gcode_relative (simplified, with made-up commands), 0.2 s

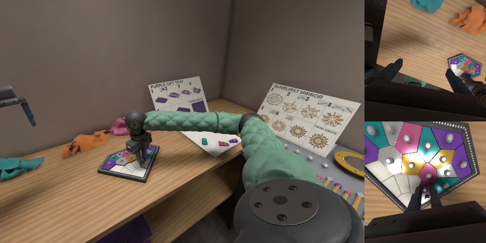R 642 -359 32, 0 0 -100, 15 -99 0, 20. L 788 -10 295, 0 0 -100, 0 -100 0, 110. Base. Camera 124 -71 552, 59 -64 -49, -74 -68 1

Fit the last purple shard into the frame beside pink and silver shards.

T1 G91 G1 X-3.7 Y-6.4 Z13.2 A0.0 B0.1 C-0.3 S20.5
